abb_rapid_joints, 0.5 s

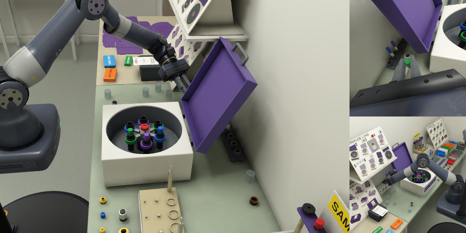R joints -30 59 64 -65 74 -61, 647 119 140, 45 -75 -49, -86 -52 0, 15. Torso joints 494. Base. Camera 400 -862 792, 16 78 -61, 99 -16 6
MoveAbsJ [-30.3,59.4,63.9,-65.0,73.7,-60.7], vmax, fine, tool0;
g_MoveTo 14.7;
Set_torso [493.9];
Set_base [0.0,0.0,0.0];

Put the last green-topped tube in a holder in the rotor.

MoveAbsJ [-32.4,40.8,83.4,-64.1,75.2,-58.9], vmax, fine, tool0;
g_MoveTo 9.8;
Set_base [-0.1,-0.2,0.0];
